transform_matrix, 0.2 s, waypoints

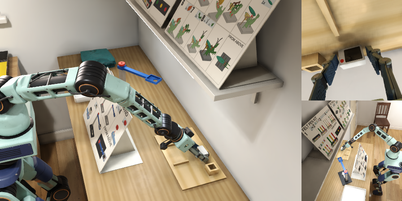R 755 -172 798, 65 3 -76, -5 100 0, 68. Base. Camera 225 -1049 1788, 27 77 -58, 95 -32 0
matrix: -0.760 -0.050 0.648 0.755 -0.037 0.999 0.033 -0.172 -0.649 0.001 -0.761 0.798; gripper: 0.068
base: 0.000 0.000 0.000

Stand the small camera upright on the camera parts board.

matrix: -0.759 -0.050 0.649 0.755 -0.037 0.999 0.033 -0.172 -0.650 0.001 -0.760 0.798; gripper: 0.028
